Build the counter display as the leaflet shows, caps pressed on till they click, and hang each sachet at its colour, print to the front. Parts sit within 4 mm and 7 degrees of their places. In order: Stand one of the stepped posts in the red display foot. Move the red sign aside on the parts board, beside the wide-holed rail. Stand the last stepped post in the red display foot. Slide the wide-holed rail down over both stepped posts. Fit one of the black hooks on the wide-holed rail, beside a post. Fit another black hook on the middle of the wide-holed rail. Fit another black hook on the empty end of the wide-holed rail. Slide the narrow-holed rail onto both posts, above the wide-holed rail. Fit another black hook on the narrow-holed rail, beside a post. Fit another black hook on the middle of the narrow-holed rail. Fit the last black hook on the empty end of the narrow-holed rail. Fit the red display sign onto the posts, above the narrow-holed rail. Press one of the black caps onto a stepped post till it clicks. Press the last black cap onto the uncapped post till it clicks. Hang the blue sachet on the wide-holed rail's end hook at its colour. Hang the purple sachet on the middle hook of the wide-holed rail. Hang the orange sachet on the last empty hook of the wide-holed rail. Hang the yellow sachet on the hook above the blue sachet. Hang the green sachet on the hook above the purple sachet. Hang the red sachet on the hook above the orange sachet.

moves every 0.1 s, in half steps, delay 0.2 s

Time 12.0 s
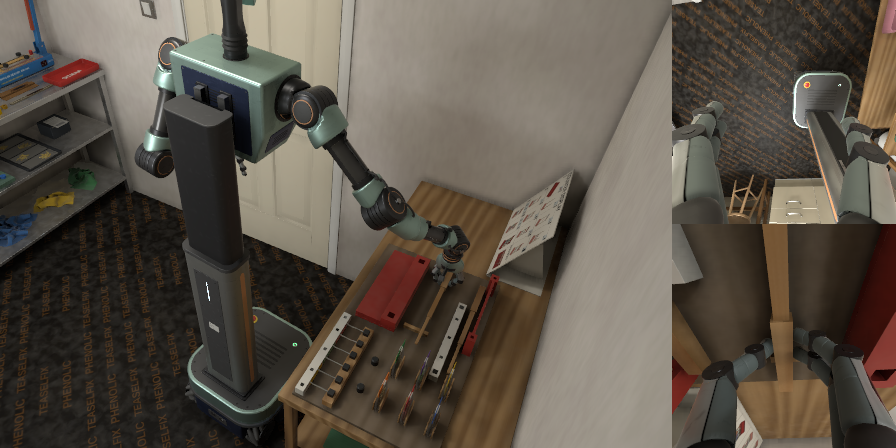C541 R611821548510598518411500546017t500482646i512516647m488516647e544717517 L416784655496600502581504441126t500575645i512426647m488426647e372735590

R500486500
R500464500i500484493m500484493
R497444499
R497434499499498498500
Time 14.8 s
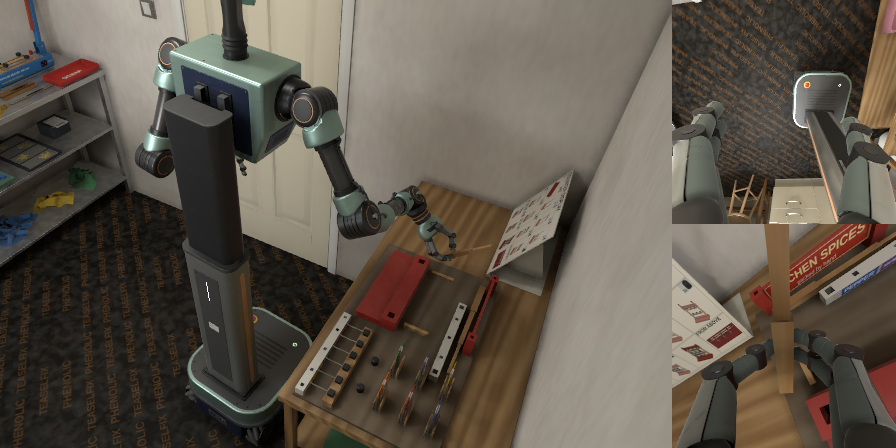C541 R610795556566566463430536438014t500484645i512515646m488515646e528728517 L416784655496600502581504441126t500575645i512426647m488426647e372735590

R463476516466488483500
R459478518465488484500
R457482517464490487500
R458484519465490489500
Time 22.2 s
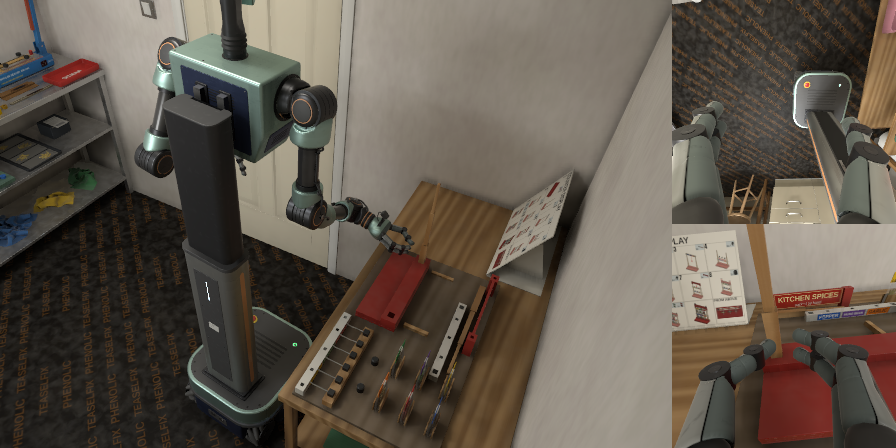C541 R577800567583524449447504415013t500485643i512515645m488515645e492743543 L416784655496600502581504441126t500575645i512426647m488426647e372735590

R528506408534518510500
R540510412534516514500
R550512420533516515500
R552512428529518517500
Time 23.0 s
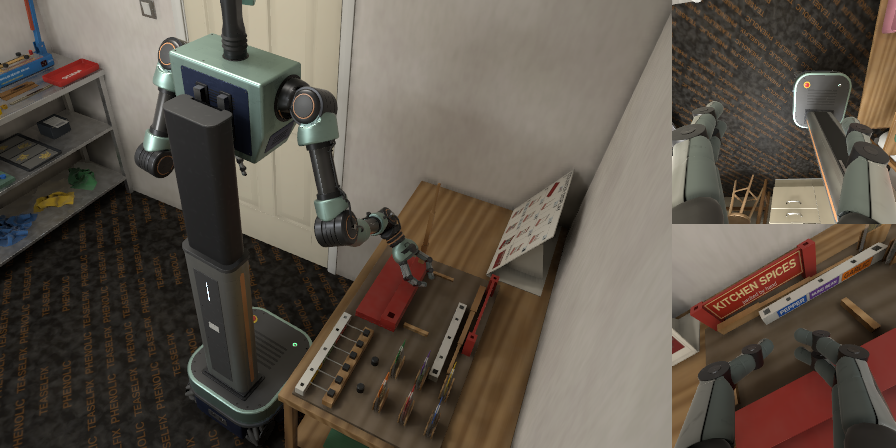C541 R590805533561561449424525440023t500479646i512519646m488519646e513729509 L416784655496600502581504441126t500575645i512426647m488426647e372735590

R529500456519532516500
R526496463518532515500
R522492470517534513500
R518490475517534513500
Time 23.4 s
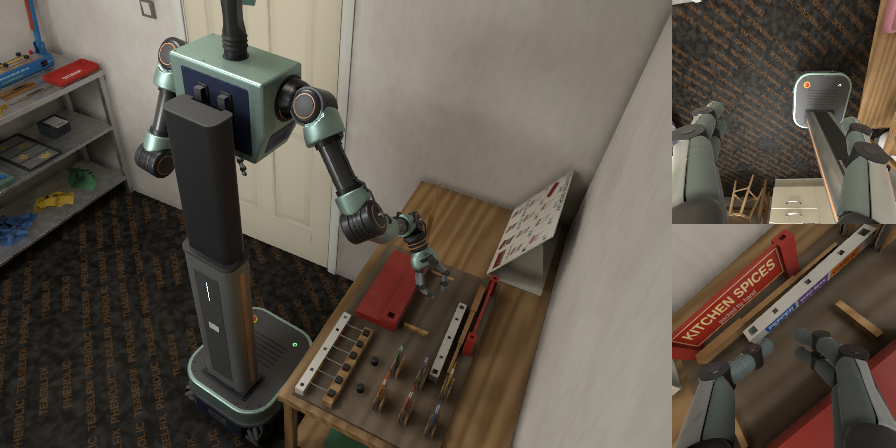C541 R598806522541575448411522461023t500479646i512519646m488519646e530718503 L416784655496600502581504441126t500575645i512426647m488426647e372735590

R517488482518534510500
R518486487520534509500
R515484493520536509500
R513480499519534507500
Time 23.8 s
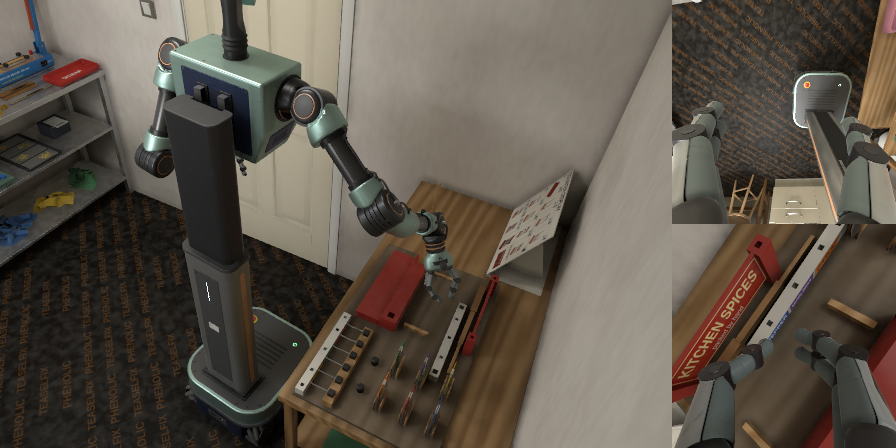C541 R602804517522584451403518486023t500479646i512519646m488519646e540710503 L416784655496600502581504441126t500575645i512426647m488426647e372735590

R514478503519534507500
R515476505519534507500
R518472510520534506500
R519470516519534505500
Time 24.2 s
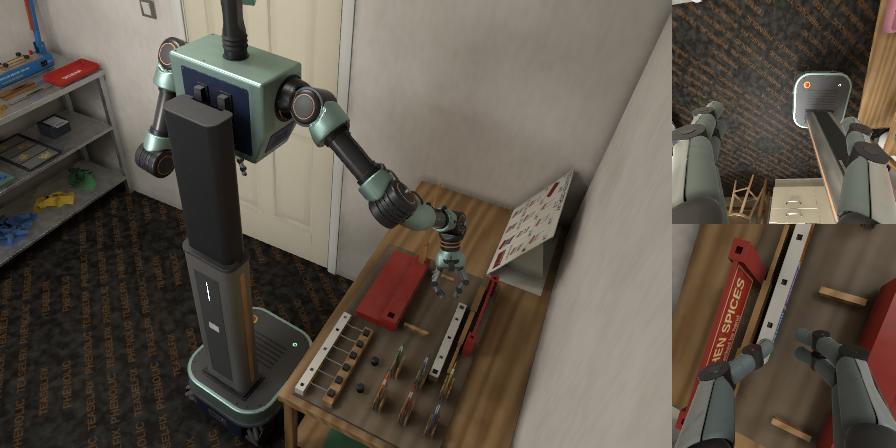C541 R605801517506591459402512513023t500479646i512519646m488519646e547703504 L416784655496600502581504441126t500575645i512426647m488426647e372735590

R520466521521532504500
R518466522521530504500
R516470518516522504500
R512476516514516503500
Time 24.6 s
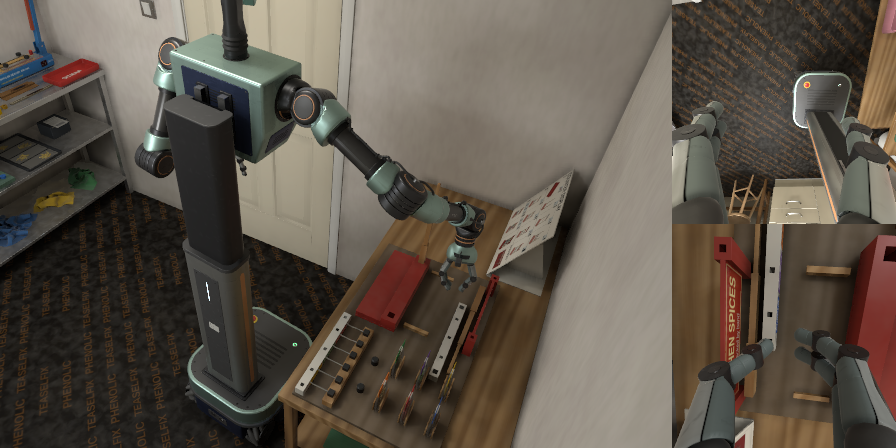C541 R610795521495596473407505537023t500479646i512519646m488519646e552697505 L416784655496600502581504441126t500575645i512426647m488426647e372735590

R506486510507510500500
hold
R497498499500500500500
R497498499
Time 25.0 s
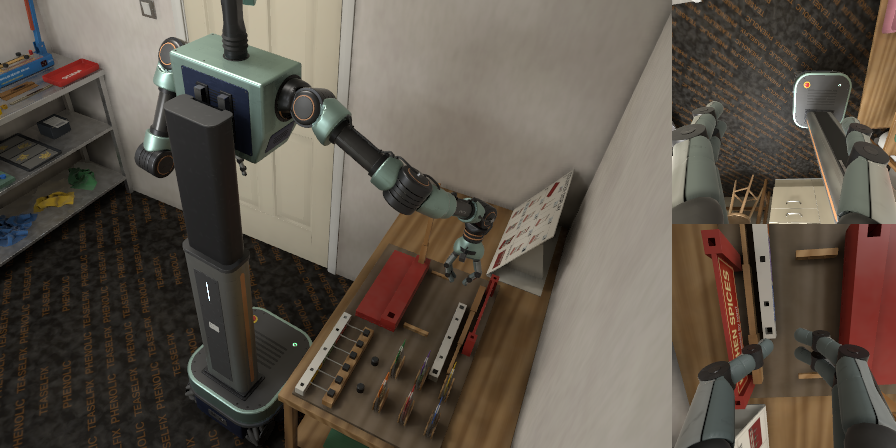C541 R612791524491598481412501547023t500479646i512519646m488519646e555693506 L416784655496600502581504441126t500575645i512426647m488426647e372735590

hold
B500499500
B501490500
B502475499
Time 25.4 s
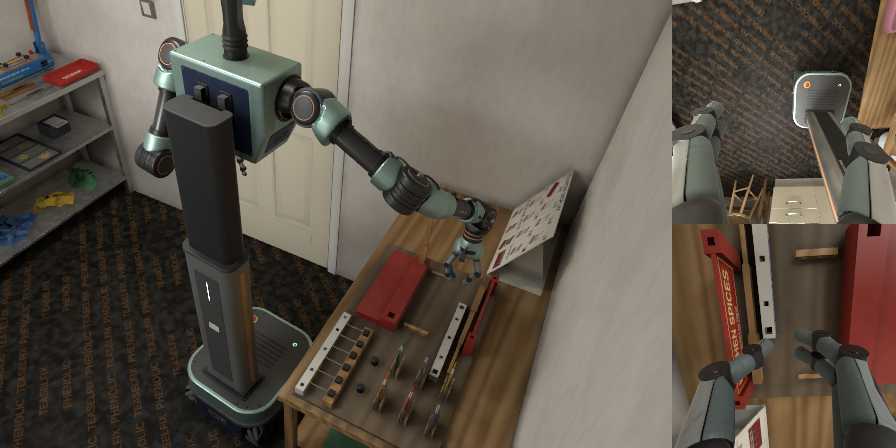C541 R612791524491598481411501546023t500479646i512519646m488519646e555694507 L416784655496600502581504441126t500575645i512426647m488426647e372735590

B504460499
B505452499
B505453499
B503464499
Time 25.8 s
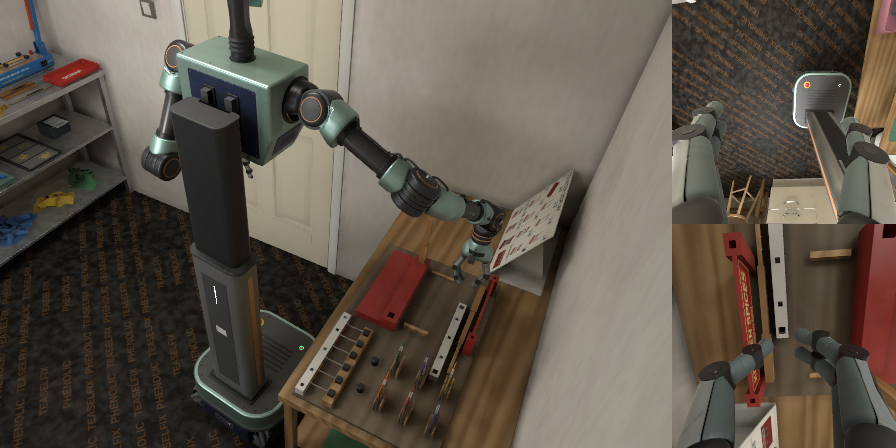C541 R620790519492598481411501546023t500479646i512519646m488519646e562694502 L425784651497600502581504441126t500575645i512426647m488426647e380735586

B502481499
hold
hold
hold
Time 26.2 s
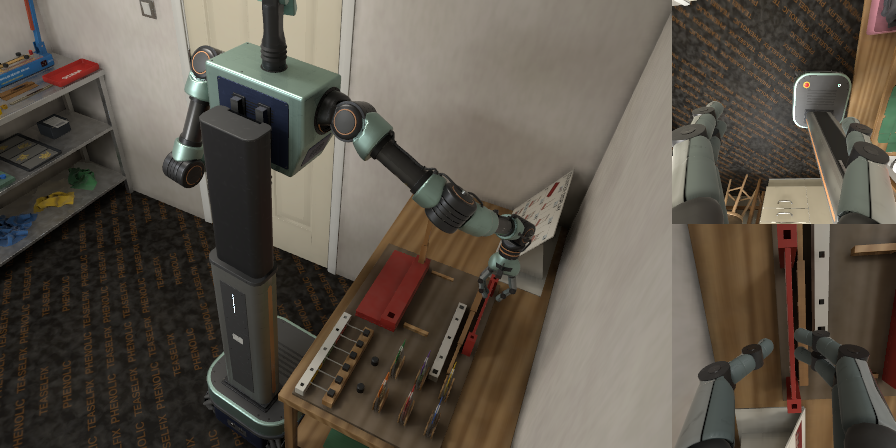C541 R636793511490598482412499547023t500479646i512519646m488519646e576693494 L441783642495600503580505441126t500575645i512426647m488426647e393735579

hold
hold
hold
hold
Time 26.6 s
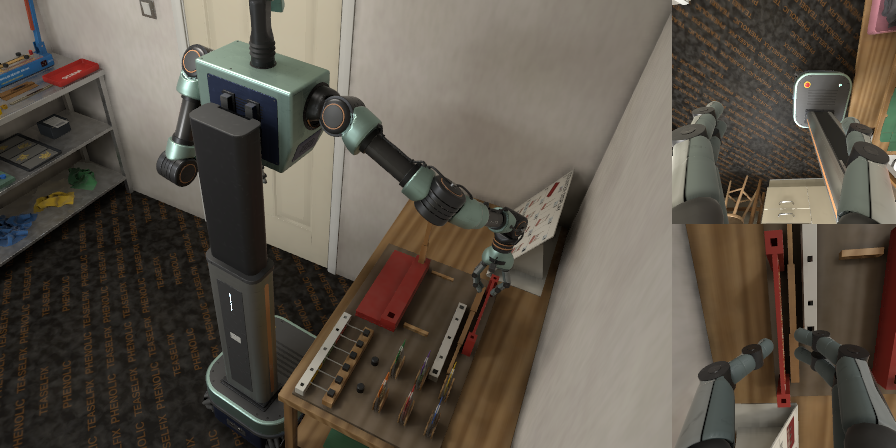C541 R632790513491598481412501547023t500479646i512519646m488519646e576693495 L436784645497600502580504441126t500575645i512426647m488426647e393735580

hold
hold
hold
R497512499
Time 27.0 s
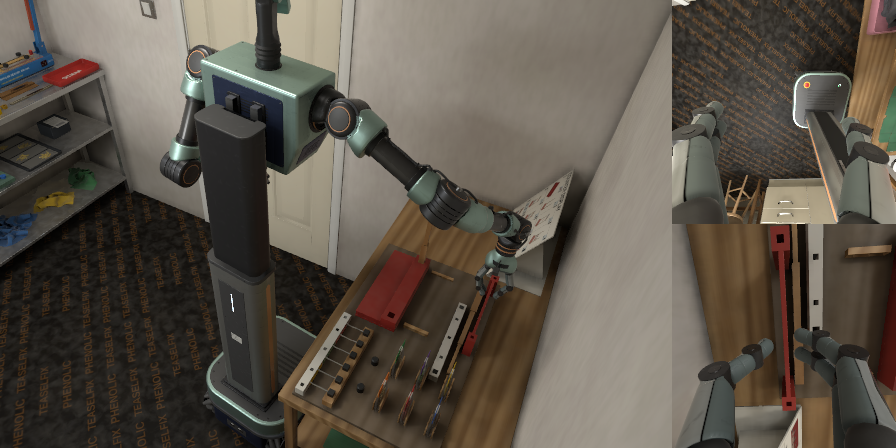C541 R633792512491598481412500547023t500479646i512519646m488519646e576694495 L438783644496600502580504441126t500575645i512426647m488426647e393735579

R499528498
R497528499
R497516499
R496506500
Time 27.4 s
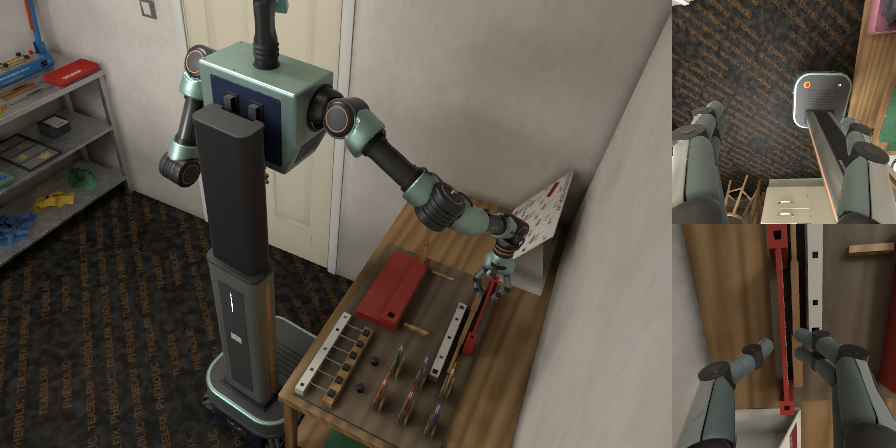C541 R633795512490598481412500547023t500479646i512519646m488519646e575697496 L438784644496600502580504441126t500575645i512426647m488426647e393735579

R497500502
hold
hold
R499500498
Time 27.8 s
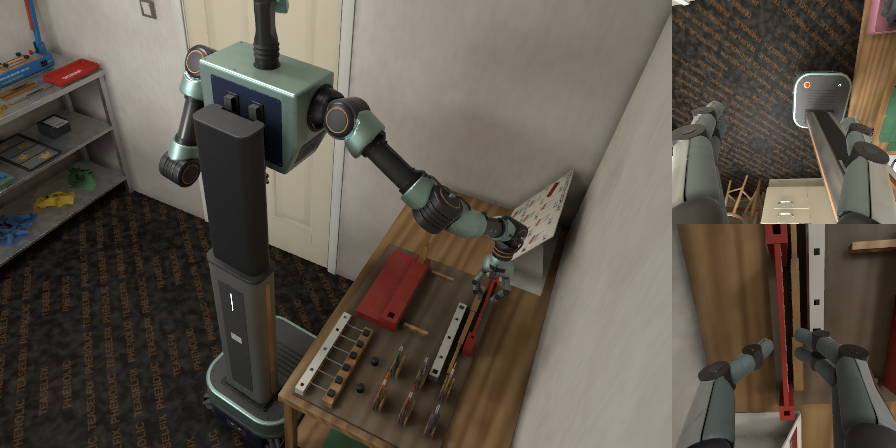C541 R633797512491598481412501547023t500479646i512519646m488519646e574700497 L438784644496600502580504441126t500575645i512426647m488426647e393735579

hold
hold
hold
hold
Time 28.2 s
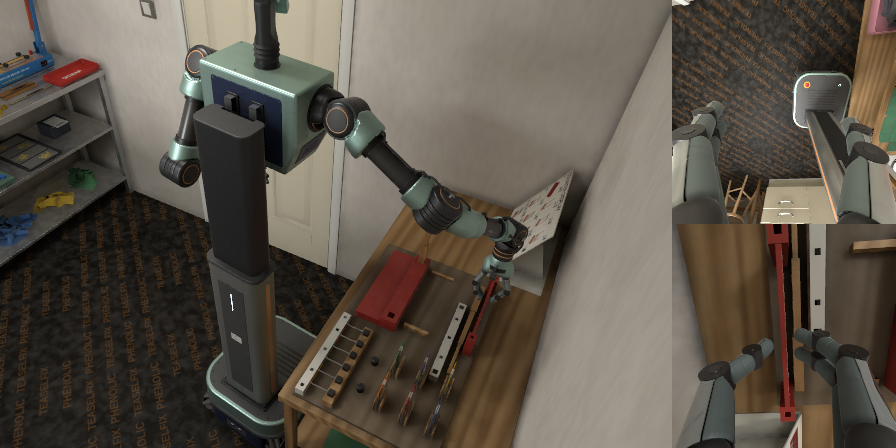C541 R633797512491598481412500547023t500479646i512519646m488519646e574701497 L438784644496600502580504441126t500575645i512426647m488426647e393735579

hold
R500520500
R502542499503500501500
R498554501
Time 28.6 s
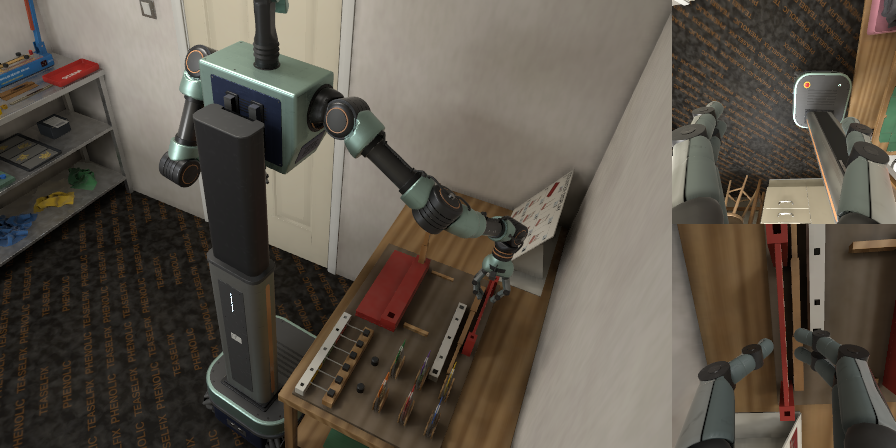C541 R633797512491598481412501547023t500479646i512519646m488519646e574700497 L438784644496600502580504441126t500575645i512426647m488426647e393735579

R498544501
R497532502
R497518502
R497508499
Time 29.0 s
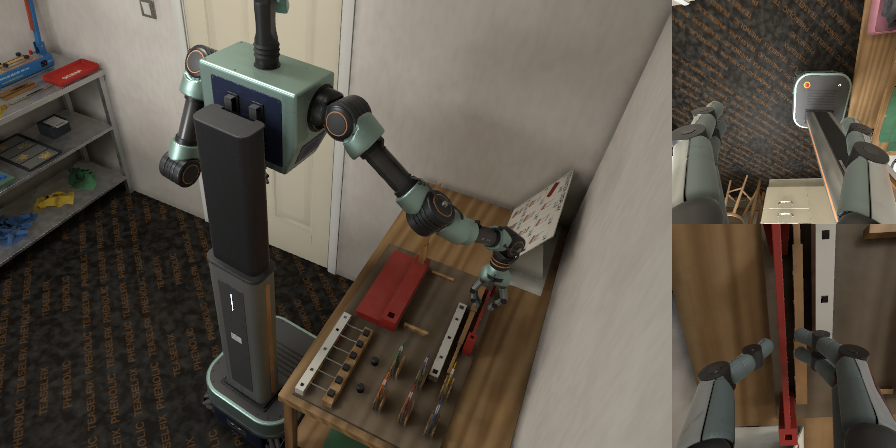C541 R633807512490598483412499547023t500479646i512519646m488519646e572710504 L438784644496600502580504441126t500575645i512426647m488426647e393735579

hold
hold
hold
hold
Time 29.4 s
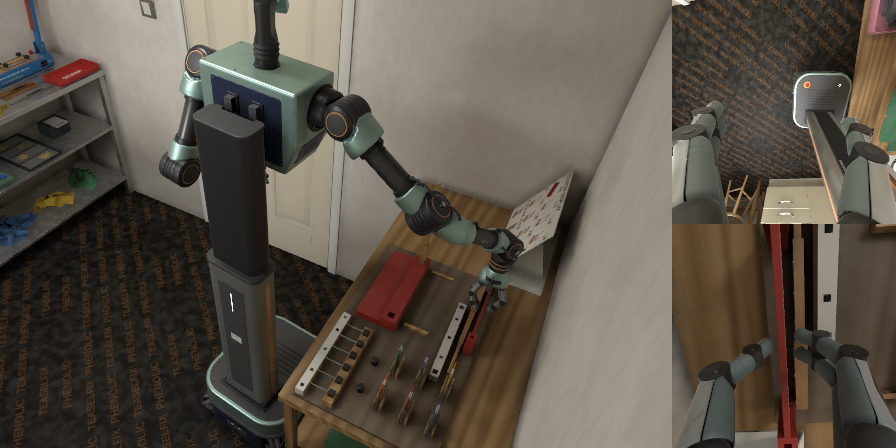C541 R633809512490598482412500547023t500479646i512519646m488519646e571712507 L438784644496600502580504441126t500575645i512426647m488426647e393735579

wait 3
R500496500t500505500i500495500m500496500
hold
R497496499t500505500m500496500
Rt500505500i500495500m500496500
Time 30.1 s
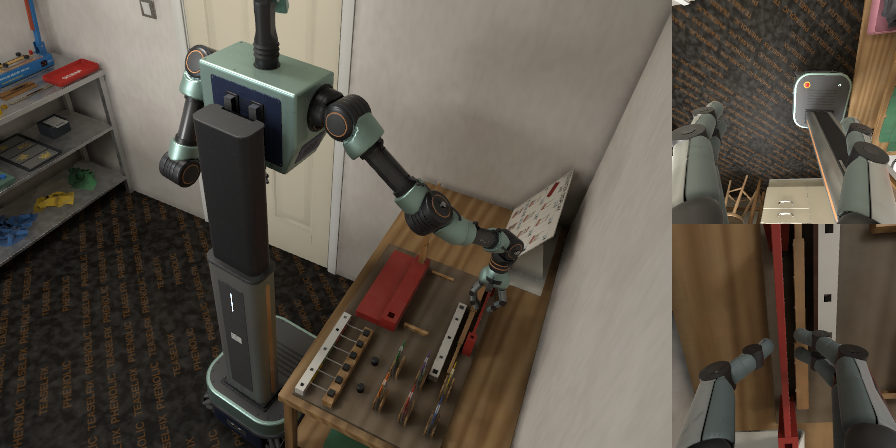C541 R633809512490598482412500547019t500481646i512518647m488518646e571712507 L438784644496600502580504441126t500575645i512426647m488426647e393735579

Rt500505500i500495500m500496500
Rt500505500m500496500
Rt500506500i500495500m500496500
R498498501t500501500i500495500m500496500
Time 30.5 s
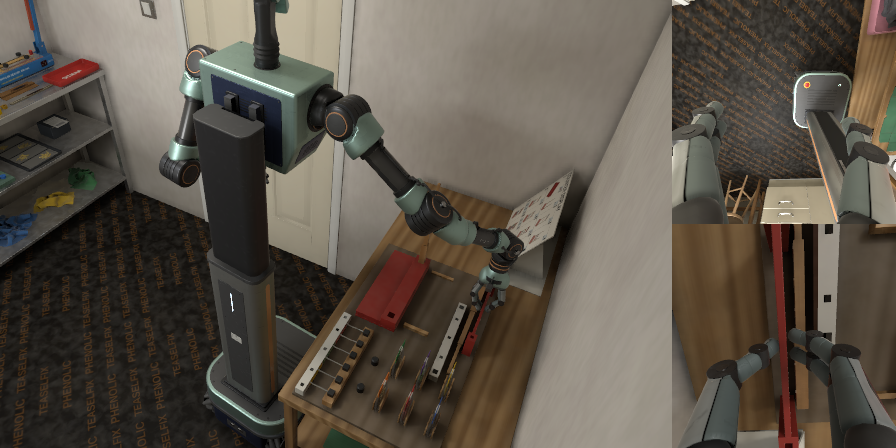C541 R633809512490598482412500547008t500487646i512512647m488513646e571712507 L438784644496600502580504441126t500575645i512426647m488426647e393735579

Ri500500499m500495500
Rt500507497i500495498m500496499
Rt500519491i500488494m500489495
Rt500529483i500480490m500482490
R497486499t500529482i500478489m500479489
R497464499m500479489
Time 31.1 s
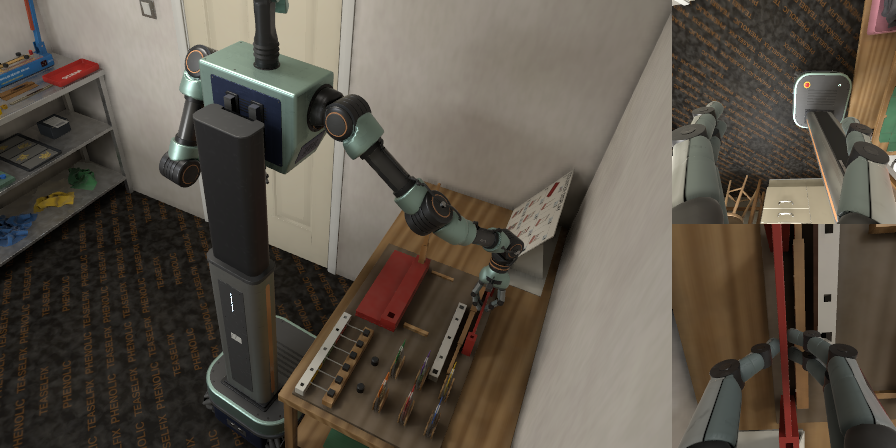C541 R633809512490598482412500547003t500489646i512510646m488510647e572712507 L438784644496600502580504441126t500575645i512426647m488426647e393735579

R497444499t500527483i500477489
R496434500
R477446509
R445466525
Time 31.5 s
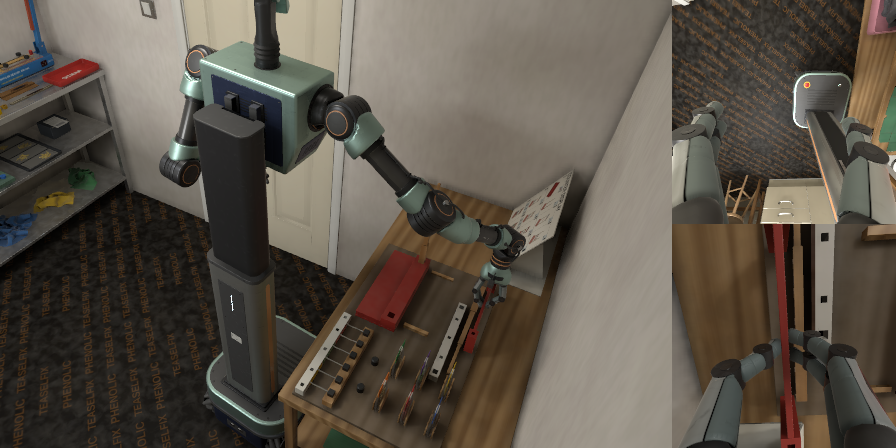C541 R633803512491598482412500547002t500491645i512510646m488510646e572707502 L438784644496600502580504441126t500575645i512426647m488426647e393735579

R415486538499502503500
R405494544498502501500
R418500543500500500500
R443508533500498500500
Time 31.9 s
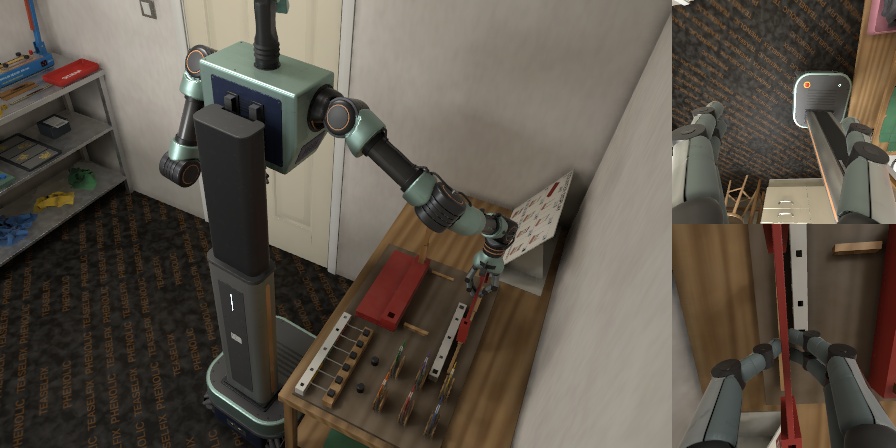C541 R624796516490598482412500547001t500491645i512510646m488510646e574694492 L438784644496600502580504441126t500575645i512426647m488426647e393735579

R469512522
R486514511
R497510502
R499508498
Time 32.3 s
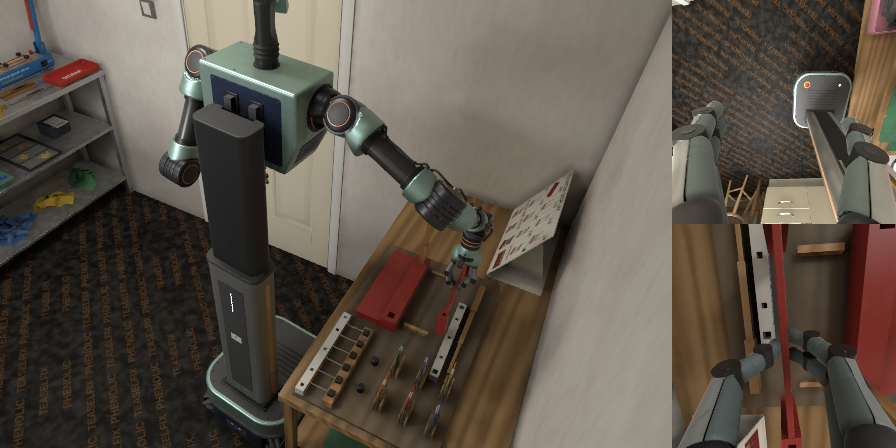C541 R611798523491598481411501547001t500491645i512510646m488510646e572692490 L438784644496600502580504441126t500575645i512426647m488426647e393736579

R498502501
hold
hold
hold
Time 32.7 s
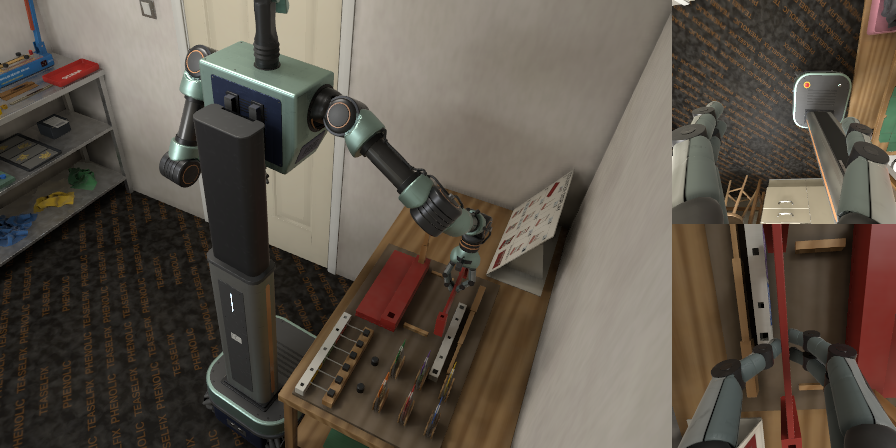C541 R611800524490598481412500547001t500491645i512510646m488510646e571696490 L438784644496600502580504441126t500575645i512426647m488426647e393735579

R499514498502500503500
R501528497503502505500
R499536498503502505500
R500532500503502505500
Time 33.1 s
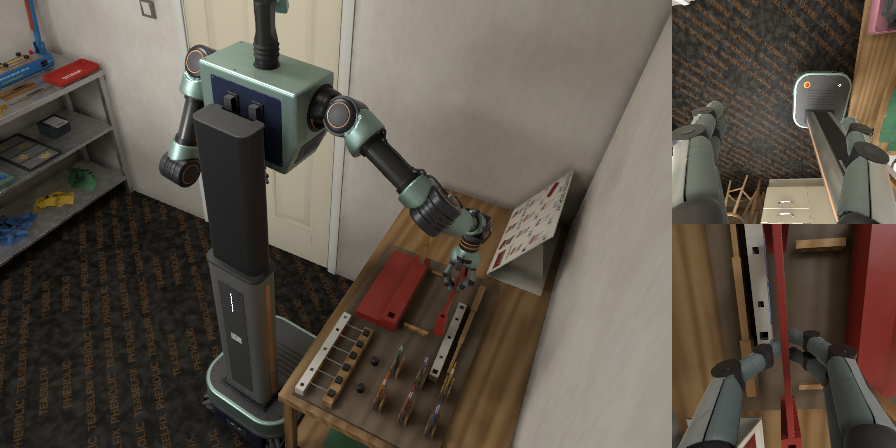C541 R611801524490598482411499546001t500491645i512510646m488510646e570697490 L438784644496600502580504441126t500575645i512426647m488426647e393735579

R498522501
R498510501t500527484m500478488
R497502499
hold
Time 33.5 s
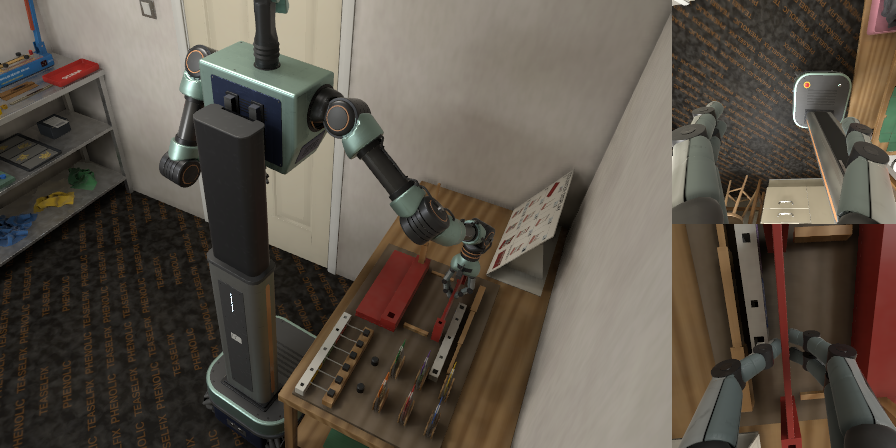C541 R611808523485598484412494548001t500491645i512510646m488510646e566707494 L438784644496600502580504441126t500575645i512426647m488426647e393735579

hold
hold
R498498501t500521489i500483492m500483492
R498500501t500507497i500494498m500494498
Rt500499500i500501500m500501500
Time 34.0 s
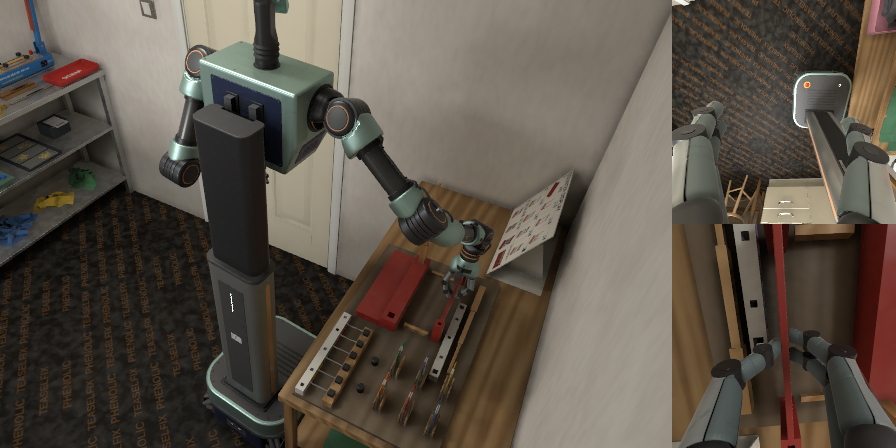C541 R611809523486598484412495548001t500491645i512510646m488510646e566708494 L438784644496600502580504441126t500575645i512426647m488426647e393735579

Rt500498500i500502500m500502500
R497498499t500497500i500503500m500503500
Rt500497500i500504500m500504500
Rt500494500i500505500m500505500
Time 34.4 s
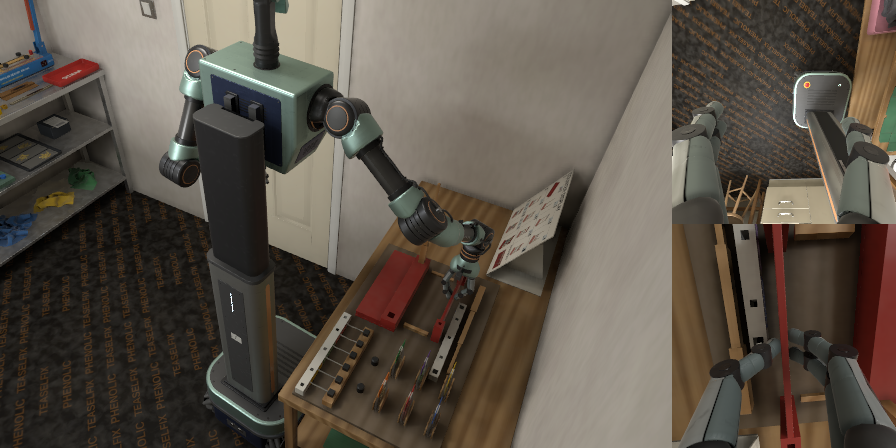C541 R611809523486598484412495548006t500489646i512511647m488512647e565708494 L438784644496600502580504441126t500575645i512426647m488426647e393735579

hold
Rm500502500
R497494499t500496500i500503500m500503500
R497478499t500490500i500509500m500509500
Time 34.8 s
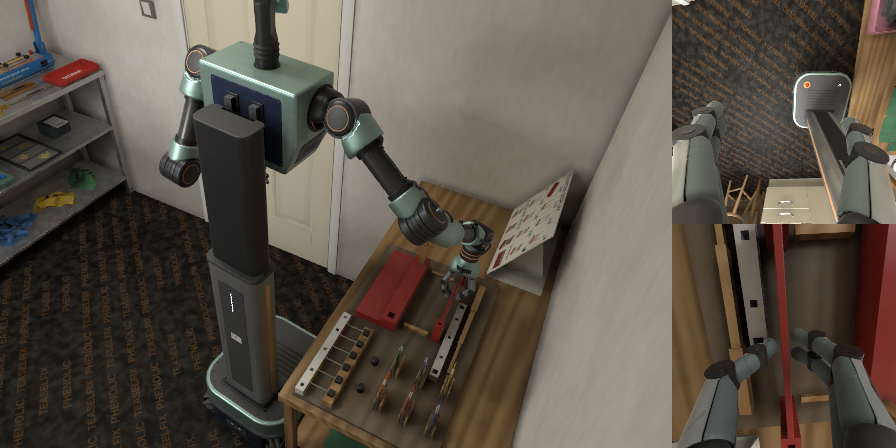C541 R611809523486598484412495548015t500484646i512516647m488516647e565708494 L438784644496600502580504441126t500575645i512426647m488426647e393735579

R500458500i500509500m500509500
R509446499502500499500
R521446499503500498500
R549466500510502494500
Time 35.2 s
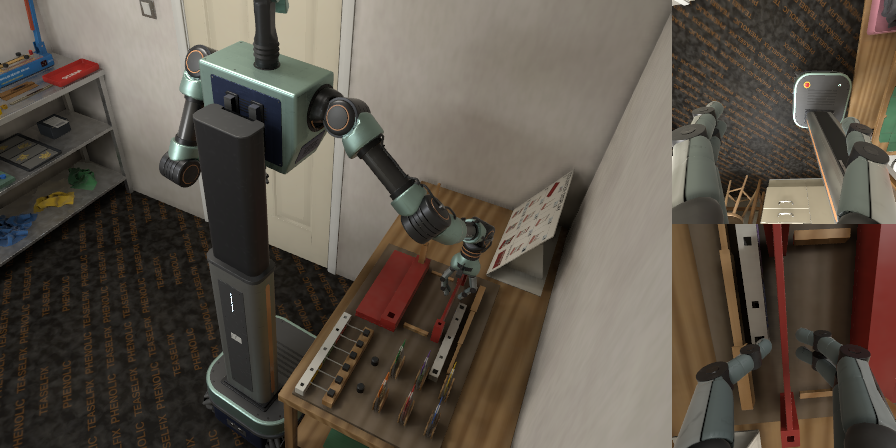C541 R611805523486598484412495548030t500476646i512523647m488522647e567703492 L438784644496600502580504441126t500575645i512426647m488426647e393735579

R575492501518504487500
R583522505522502482500
R570540511520498479500
R545544512513496483500
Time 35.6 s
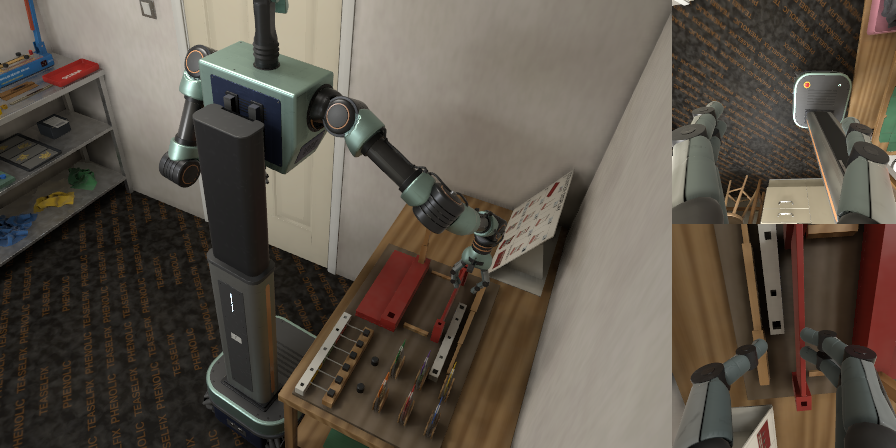C541 R621799523490599491413496549036t500473646i512526647m488526647e573695492 L438784644496600502580504441126t500575645i512426647m488426647e393735579

R524538509507496489500
R506528506
R499518503
R497508499
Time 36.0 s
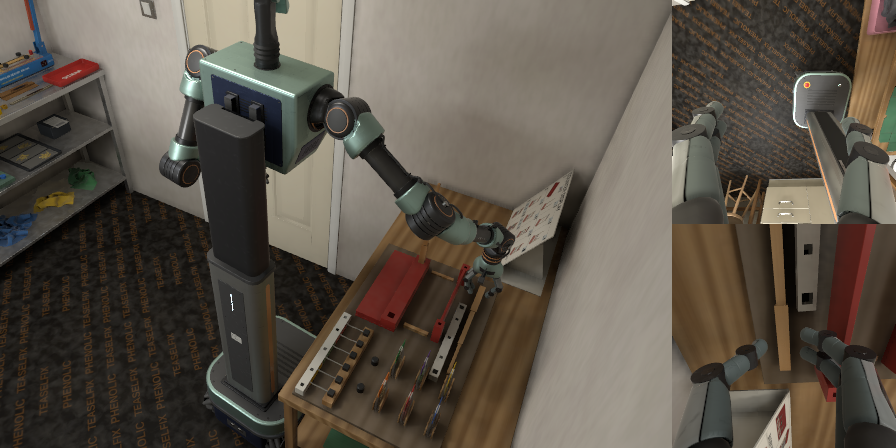C541 R632807525501600501412500547036t500473646i512526647m488526647e570706498 L438783644496600502580504441126t500575645i512426647m488426647e393735579

R497504499
hold
hold
R497496499
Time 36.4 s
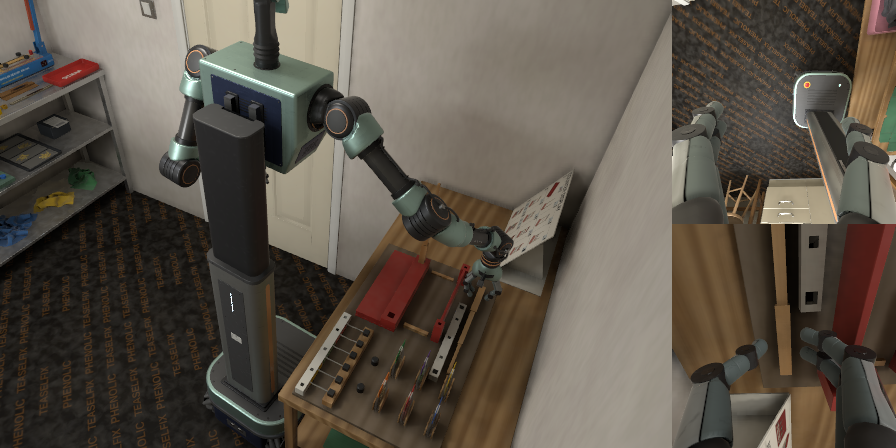C541 R633810526502600501411501547036t500473646i512526647m488526647e569709500 L438784644496600502580504441126t500575645i512426647m488426647e393735579

hold
hold
hold
R499520498
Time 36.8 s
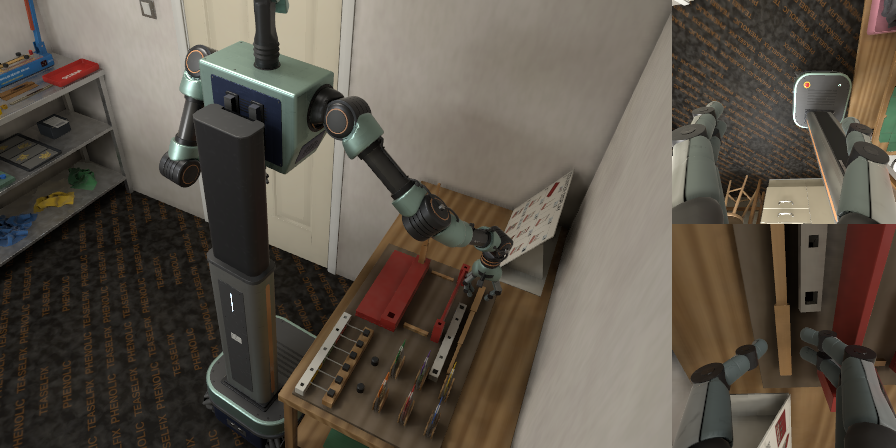C541 R632810526502600501412501547036t500473646i512526647m488526647e569709500 L438784644496600502580504441126t500575645i512426647m488426647e393735579

R498542497
R496552498
R497544499
R498532501
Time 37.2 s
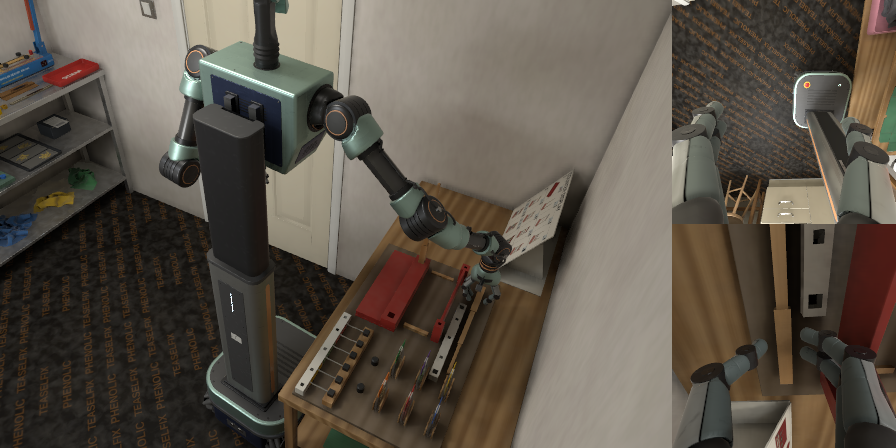C541 R633816525502600502412501547036t500473646i512526647m488526647e568713503 L438784644496600502580504441126t500575645i512426647m488426647e393736579

R497518499
R497508499
hold
R497498499502500499500
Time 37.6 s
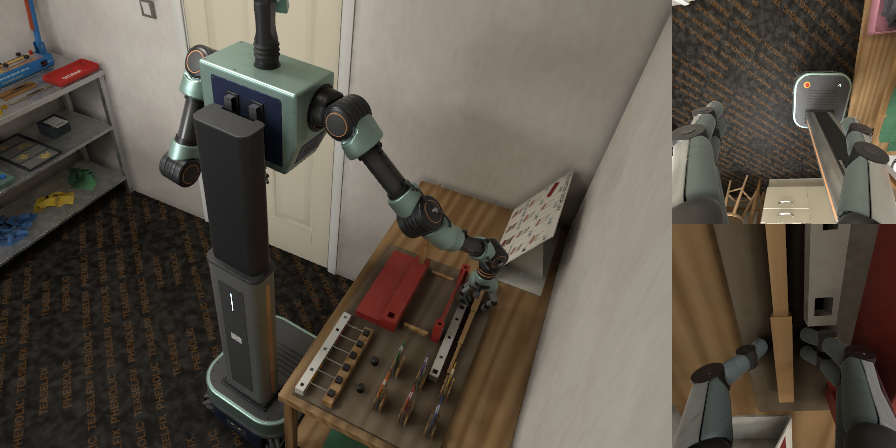C541 R632822525502600502412501547036t500473646i512526647m488526647e567718510 L438784644496600502580504441126t500575645i512426647m488426647e393735579

hold
hold
Rt500505500i500496500m500496500
Ri500495500m500495500
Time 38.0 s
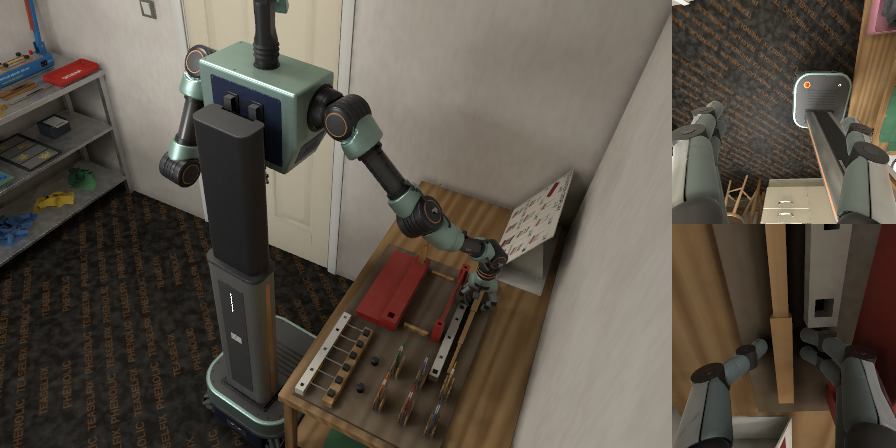C541 R632823525502600502411501547036t500473646i512526647m488526647e567718511 L438784644496600502580504441126t500575645i512426647m488426647e393735579

Rt500505500m500495500
R500498500t500505500i500495500m500495500
Rt500505500i500495500m500495500
Rt500505500i500495500m500495500
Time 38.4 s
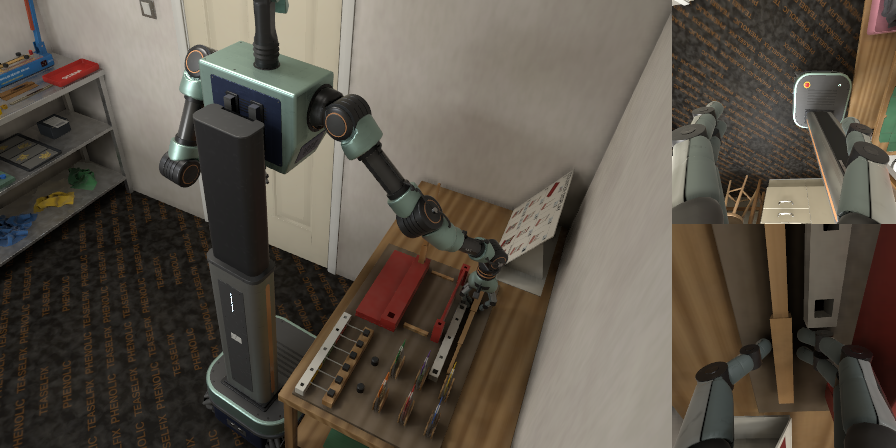C541 R632823525502600502412501547027t500478646i512522647m488521647e567718511 L438784644496600502580504441126t500575645i512426647m488426647e393735579

Rt500505500i500495500m500495500
Rt500505500i500494500m500495500
Rt500500499i500495500m500500499
Rt500502499i500499499m500498499
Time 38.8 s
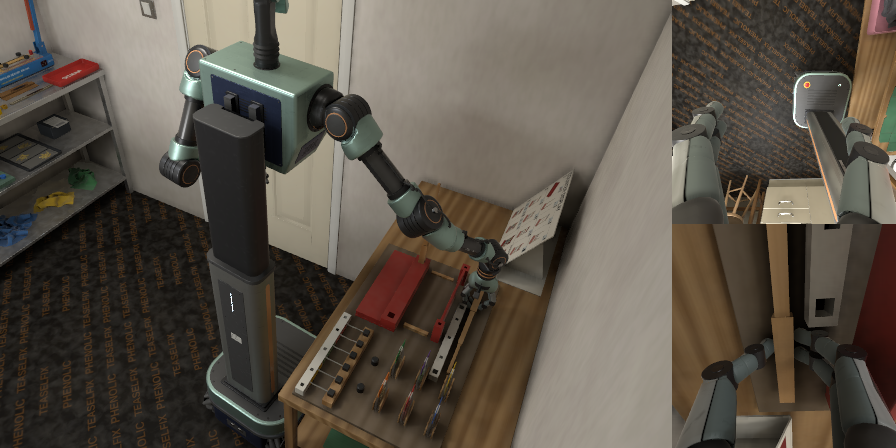C541 R632823525502600502412501547018t500482646i512518647m488517647e567718511 L438784644496600502580504441126t500575645i512426647m488426647e393735579

Rt500510496i500494497m500493497
Rt500518493i500488495m500487496
R498494501t500523489i500484493m500482493
R497476499i500484494
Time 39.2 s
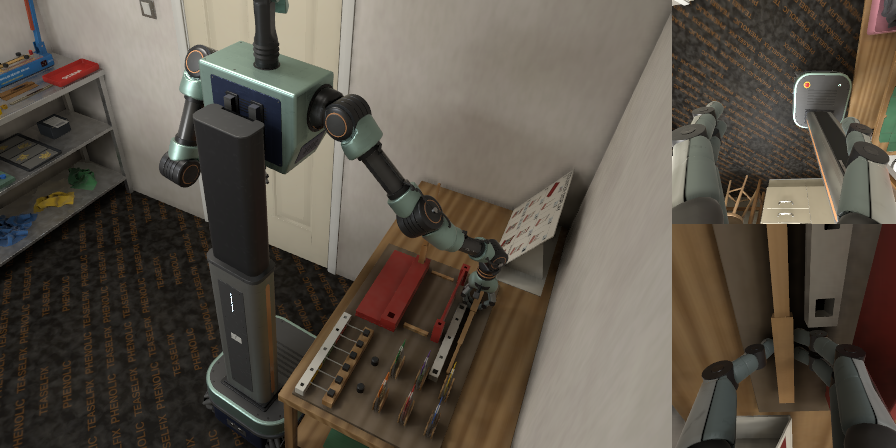C541 R632823525502600502412501547016t500483645i512516646m488516646e567718511 L438784644496600502580504441126t500575645i512426647m488426647e393735579

R499454498t500521490
R499438498
R495436499497498499500
R491446494489488497500
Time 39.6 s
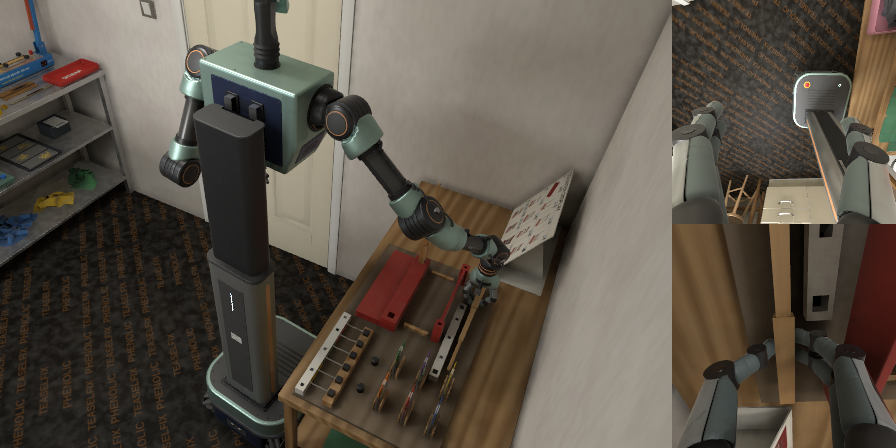C541 R633817525502600502412501547014t500485645i512516646m488516646e567716506 L438784644496600502580504441126t500575645i512426647m488426647e393735579

R489466490482478494500
R490478487476472491500
R492482484475470490500
R492484484476472491500
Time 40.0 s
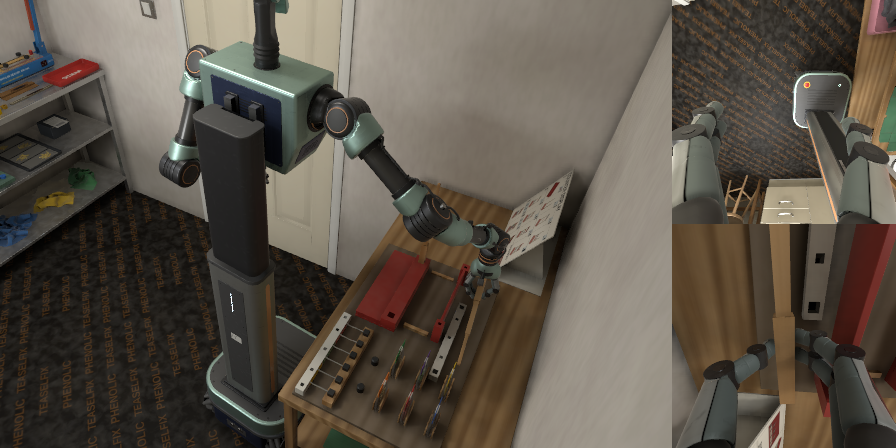C541 R631808523506600494407508537014t500485645i512516646m488516646e569707497 L438784644496600502580504441126t500575645i512426647m488426647e393735579

R494486483475472490500
R495484484472472489500
R496484486474474488500
R499482487474474488500
